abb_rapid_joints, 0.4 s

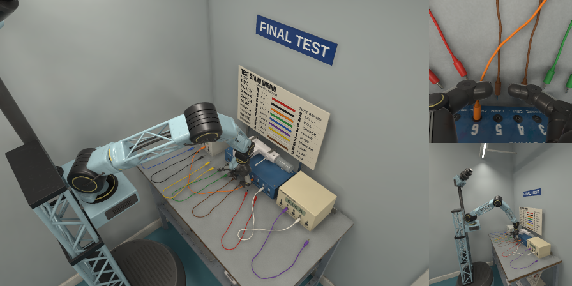R joints 41 61 32 99 -44 37 -78, 692 -189 45, -4 7 -100, -4 100 7, 21, tips 0 -23 158, 30 125 157, 0 21 160, -30 125 157. Torso joints 629. Camera -34 -911 1326, 45 56 -69, 76 -65 -4
MoveAbsJ [41.1,61.1,31.8,98.6,-43.7,37.1,-77.6], vmax, fine, tool0;
g_MoveTo 21.0;
Set_thumb [0.0,-23.3,157.9];
Set_index [30.3,124.6,156.8];
Set_middle [0.0,21.0,160.0];
Set_ring [-30.3,124.7,157.1];
Set_torso [629.1];

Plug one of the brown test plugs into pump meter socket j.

MoveAbsJ [39.3,65.1,29.7,96.0,-44.6,36.4,-77.3], vmax, fine, tool0;
g_MoveTo 21.2;
Set_thumb [0.0,-23.1,158.4];
Set_index [30.3,124.3,157.2];
Set_middle [0.0,20.9,160.0];
Set_ring [-30.3,124.4,157.6];
